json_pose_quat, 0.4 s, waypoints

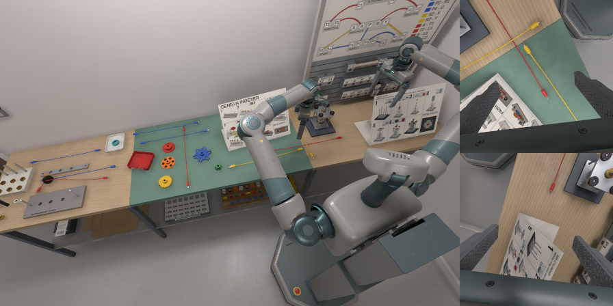R 484 -473 346, -1 0 -100, 100 0 -1, 128. L 562 -70 233, 0 0 -100, -83 56 0, 128. Base. Camera -90 511 1192, 56 -15 -82, -37 -92 -8
{"right": {"position": [0.484, -0.473, 0.346], "rotation": [0.002, -0.707, -0.707, 0.002], "gripper": 0.128}, "left": {"position": [0.562, -0.070, 0.233], "rotation": [0.002, -0.470, 0.882, 0.001], "gripper": 0.128}, "base": [0.000, 0.000, 0.000]}

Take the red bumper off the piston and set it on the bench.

{"base": [0.066, -0.019, -0.221]}
